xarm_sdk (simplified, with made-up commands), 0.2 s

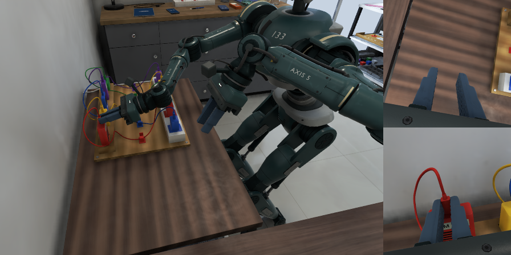R 711 51 121, 96 0 -26, 0 -100 0, 11. L 437 305 235, 51 0 -86, 0 -100 0, 28. Base. Camera 592 777 614, -20 -76 -62, -97 25 0
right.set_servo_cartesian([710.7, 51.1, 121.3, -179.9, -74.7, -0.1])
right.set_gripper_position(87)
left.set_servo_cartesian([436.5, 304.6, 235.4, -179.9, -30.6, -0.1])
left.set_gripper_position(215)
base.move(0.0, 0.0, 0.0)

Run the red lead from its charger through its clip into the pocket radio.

right.set_servo_cartesian([711.8, 50.8, 103.8, -179.4, -72.1, -0.6])
right.set_gripper_position(2)
left.set_servo_cartesian([438.2, 304.6, 234.5, -179.9, -30.5, -0.1])
base.move(-0.1, 0.0, 0.0)
